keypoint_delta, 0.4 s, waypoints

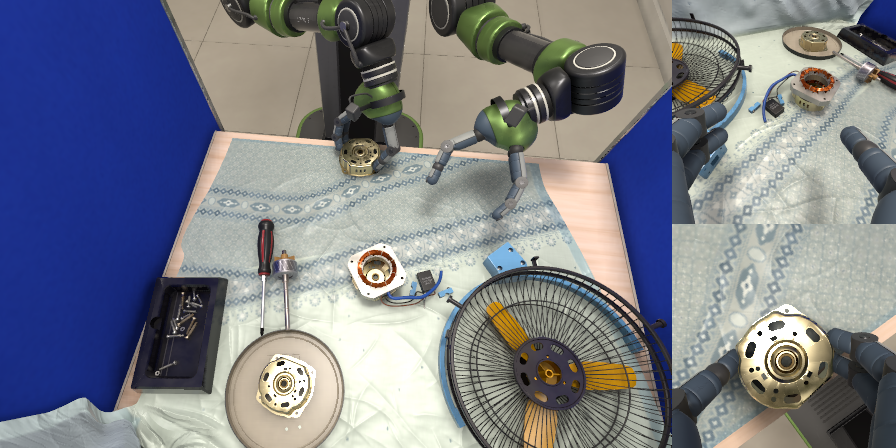R 21 612 469, -28 92 -28, -78 -5 63, 68, tips 0 -42 144, 12 43 146, -12 43 146. L 182 521 316, -50 48 -72, -82 0 58, 96, tips 0 57 145, 12 -55 147, -12 -56 147. Camera 641, -4 89 46, 100 4 0

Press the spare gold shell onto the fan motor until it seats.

R504438454489500509512502491t500538489i500466493m500466493 L500500500503501497496501503t500500500i500499500m500500500
